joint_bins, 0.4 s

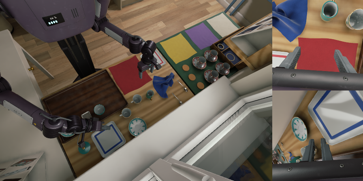R joints 20 32 -38 86 -46 -23 123, 529 -75 99, 36 54 -76, -42 -64 -65, 14. L joints -20 -10 15 124 14 -90 -32, 366 306 139, 21 0 -98, 1 -100 0, 77. Torso joints 856. Base. Camera 621 -41 886, -24 28 -93, 54 83 12

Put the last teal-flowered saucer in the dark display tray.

170 84 103 50 128 145 98 33 128 128 128 128 128 128 128 179 128 128 128 128
